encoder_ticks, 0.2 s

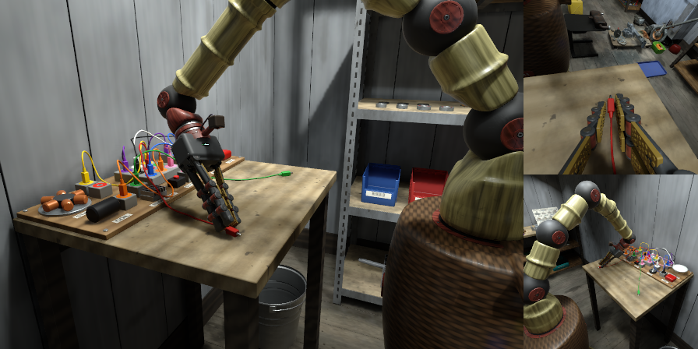R joints -10 37 9 92 28 82 8, 487 212 29, -62 37 -69, 30 93 23, 17. Torso joints 87. Base. Camera 191 737 310, 37 -87 -31, -92 -39 0
1937,2468,2152,3091,2371,2978,2137,17,87,0,0,2048

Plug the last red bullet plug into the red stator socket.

1937,2466,2154,3095,2373,2967,2138,13,87,0,0,2048
